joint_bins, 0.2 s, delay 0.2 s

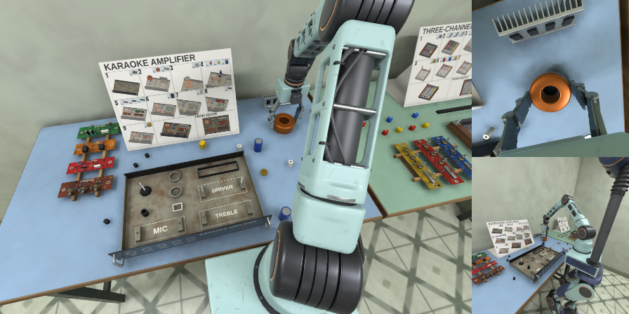R joints 25 45 8 87 -7 48 -15, 557 -191 30, 0 0 -100, 0 -100 0, 87. Torso joints 317. Base. Camera -8 120 644, 57 -12 -81, -21 -98 0

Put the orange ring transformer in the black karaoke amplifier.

115 110 126 145 133 129 152 144 128 128 128 128
